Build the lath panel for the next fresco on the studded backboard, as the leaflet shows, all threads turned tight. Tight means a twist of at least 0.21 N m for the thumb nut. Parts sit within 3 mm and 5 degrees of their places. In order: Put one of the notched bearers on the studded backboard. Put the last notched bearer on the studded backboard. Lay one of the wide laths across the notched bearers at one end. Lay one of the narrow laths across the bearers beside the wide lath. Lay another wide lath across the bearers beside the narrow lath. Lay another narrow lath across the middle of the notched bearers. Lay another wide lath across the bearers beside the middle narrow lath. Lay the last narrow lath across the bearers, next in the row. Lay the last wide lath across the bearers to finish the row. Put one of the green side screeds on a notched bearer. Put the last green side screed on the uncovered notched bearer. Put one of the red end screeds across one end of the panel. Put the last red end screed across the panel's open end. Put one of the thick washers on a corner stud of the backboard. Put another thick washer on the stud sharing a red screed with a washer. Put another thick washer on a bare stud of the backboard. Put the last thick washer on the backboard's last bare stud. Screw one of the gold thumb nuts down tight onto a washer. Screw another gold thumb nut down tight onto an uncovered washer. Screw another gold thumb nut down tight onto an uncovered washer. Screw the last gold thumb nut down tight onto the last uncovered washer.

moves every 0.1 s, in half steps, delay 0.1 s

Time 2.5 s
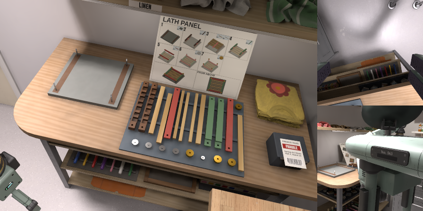C550 R430656303500600500411500546120e375637361

hold
B501499500
B502497501
B504493502
B506489502
B508485503
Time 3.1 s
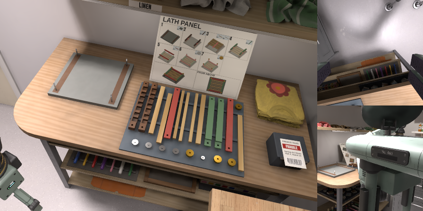C550 R432656304500600500411500546120e376637361

B510482504
B513479505
B515476505
B516472506
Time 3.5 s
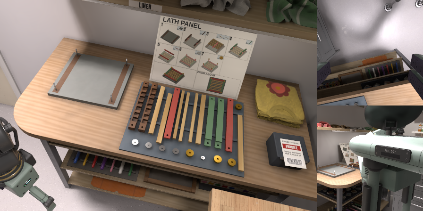C550 R440656305500600500411500545120e384637362

B517470507
B519467508
B521465508
B522463508
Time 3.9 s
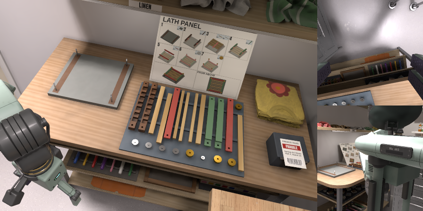C550 R454656309500600500410500543120e397637365

B523461508
B524459509
B525458510
B526456510
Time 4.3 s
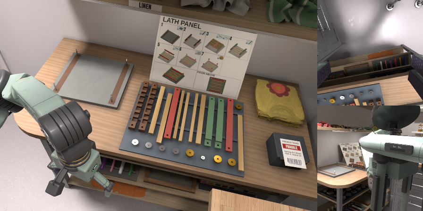C550 R474656315500600500409500541120e418637370

B526455510
B526455510
B527454510
B527455510
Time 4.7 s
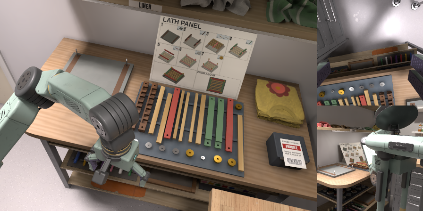C550 R492656321500600500408500538120e432637373

B527455510
B526456510
B525457510
B525457510
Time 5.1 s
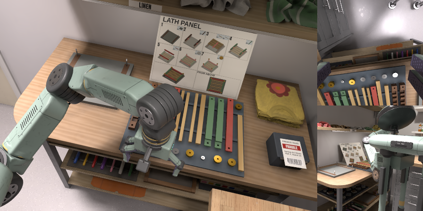C550 R513656328500600500406500535120e451637379

B524459509
B523460509
B522462508
B521465508
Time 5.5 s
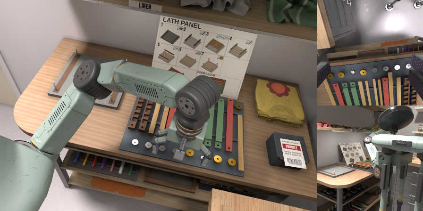C550 R534656336500600500405500532120e472637386

B519468507
B518470507
B516473506
B515475506
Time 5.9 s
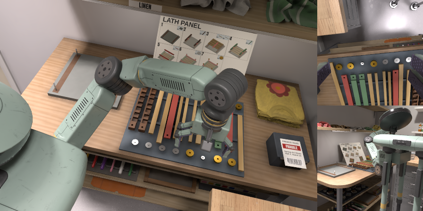C550 R548656343500600500405500530120e485637390

B512479505
B510482504
B508485503
B507489502
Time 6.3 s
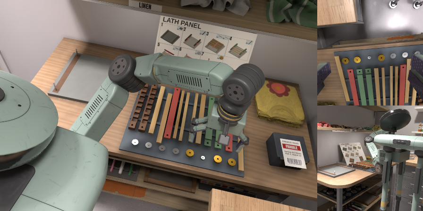C550 R556656346500600500404500529120e491637393

B505492502
hold
hold
hold
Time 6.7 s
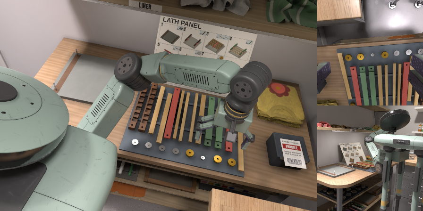C550 R560656348500600500404500529120e495637394

hold
hold
R495512504
R489528509
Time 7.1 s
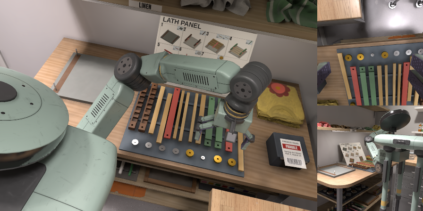C550 R560656348500600500404500529120e494638395

R483544516
R477556518500500500460
R468568526500498500460
R458576534500498500460
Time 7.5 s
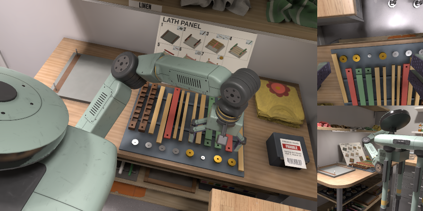C550 R556665351500600500404500529120e491642400

R444574547498496501460
R432560556498496501460
R424542563501498502460
R418528568501498502460
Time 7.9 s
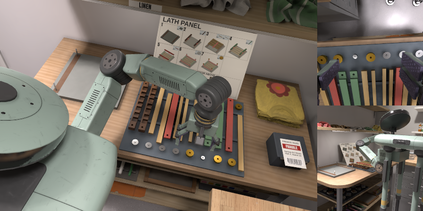C550 R545680360501600500403501526094e478651413

R416518569499496503460e393518533
R418516568499496503460e383504520
R416514569501498502465e376498510
R416514569501498502500e378504502
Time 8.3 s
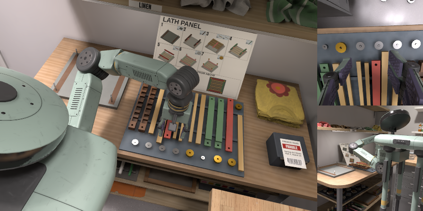C550 R527685375501600500403501524057e455656420

R414516570501496502500e373502491
R416516569e378506483
R423514564501498502500e388504475
R429514559501498502500e402504471
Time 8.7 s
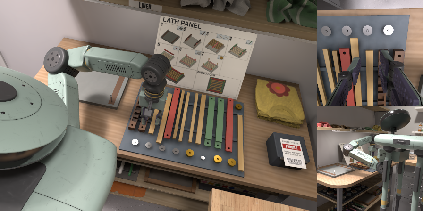C550 R507689391501600500402501522031e423657417

R441516550e423510475
R453516539500498500500e441508477
R469516525e457500479
R483512516e475490482
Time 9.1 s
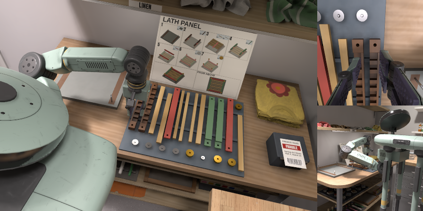C550 R496692400501600500402501521031e410659413

R492508507501500502500e487492490
hold
hold
R500500500
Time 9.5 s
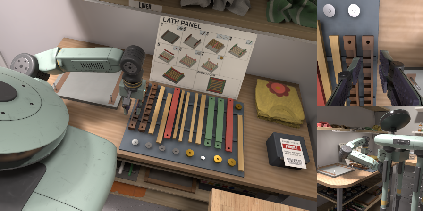C550 R493694402500600500402500520031e407658411

R501500502
R503506514
R508512529
R511518547
R514522561
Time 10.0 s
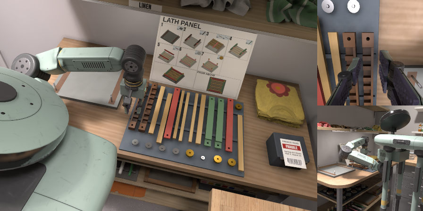C550 R494695406500600500402500520031e408660412

R518530570
R519540572e514518514
R515546559e504496500
R510546539e500488496
